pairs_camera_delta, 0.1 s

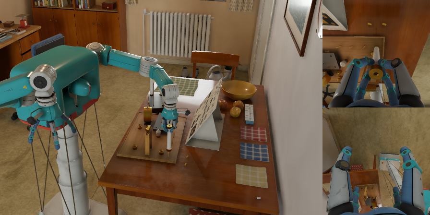R -371 94 1145, -2 87 49, -45 -44 77, 126, tips 0 -73 123, 72 0 123, 0 72 123, -72 0 123. L 42 110 1700, -1 87 49, 56 41 -72, 15, tips 0 14 122, 14 0 122, 0 -15 122, -14 0 122. Base. Camera 1847, 2 -88 -48

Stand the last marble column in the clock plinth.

R: position x=+0 y=+0 z=+0 | L: position x=-3 y=-45 z=-3 rotation rx=+0.0 ry=-0.7 rz=+0.2 grip=-15 thumb thumb_x=+0 thumb_y=-11 thumb_z=-6 index index_x=-17 index_y=+0 index_z=-10 middle middle_x=+0 middle_y=+17 middle_z=-10 ring ring_x=+16 ring_y=+0 ring_z=-9
